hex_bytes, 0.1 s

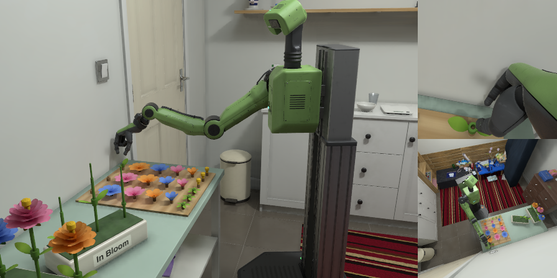R -390 554 1571, -17 93 -33, -89 0 45, 14, tips 15 27 124, 15 68 126, 6 43 74, -10 40 66. Base. Camera 643, 0 30 95, 100 1 0

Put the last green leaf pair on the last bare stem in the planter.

7FC7FE806800800800DBC800800800800800800800800800800800800800800800
